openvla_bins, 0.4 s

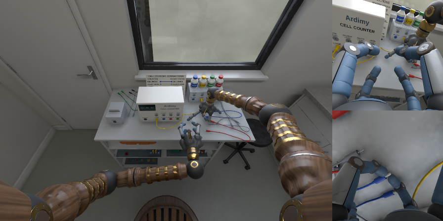R 323 58 1131, 0 64 77, -25 -74 62, 9, tips 0 -14 163, 146 0 158, 0 14 163, -146 0 157. L 148 107 841, 5 -58 81, 52 -68 -52, 56, tips 0 38 179, 38 0 179, 0 -38 179, -38 0 179. Base. Head 0 50. Camera 1742, 0 -64 -77

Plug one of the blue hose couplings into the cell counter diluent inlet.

128 128 128 128 128 128 0 128 133 128 128 128 128 128 127 128 128 128 128 128 128 128 128 128 128 73 128 128 128 128 128 128 128 128 128 128 128 128 128 128 128 128 128
